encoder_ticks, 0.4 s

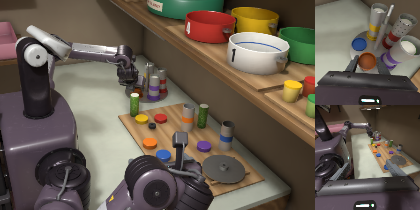R joints 88 119 -41 116 -77 87 -122, 255 -321 327, 21 91 -36, 98 -22 0, 110. L joints 130 68 -132 101 -74 -31 -13, 554 509 55, 46 55 -70, 77 -64 0, 53. Torso joints 528. Base. Camera -40 -868 827, 40 77 -50, 90 -43 5
3045,3400,1583,3365,1177,3041,656,110,3528,2821,551,3195,1204,1690,1896,53,528,0,0,2048

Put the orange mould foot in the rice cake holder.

3045,3399,1584,3365,1177,3041,657,110,3493,2828,580,3175,1215,1684,1874,44,528,0,0,2048
